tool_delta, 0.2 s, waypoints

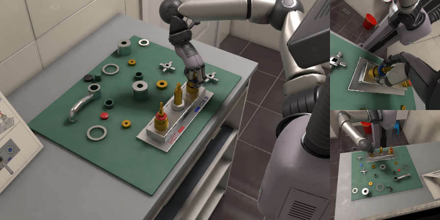R 89 734 852, 0 100 0, 55 0 -84, 30, tips 13 18 105, 20 60 105, 5 60 105, -8 34 56. Camera 815, 1 71 70, 100 -1 0

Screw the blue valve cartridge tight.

R501500500500500501481t502516496i500490498m500491498r500500498
